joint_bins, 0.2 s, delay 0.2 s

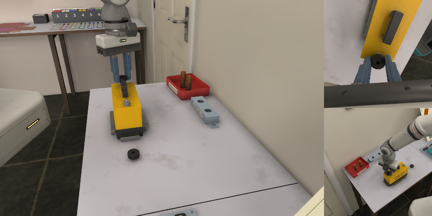R joints -43 18 125 0 38 85, 361 282 937, 0 0 -100, -66 -75 0, 25. Torso joints 493. Base. Camera 605 -312 1182, -18 86 -49, 98 20 -1

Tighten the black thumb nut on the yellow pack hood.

128 129 127 127 130 212 0 128 128 128 128
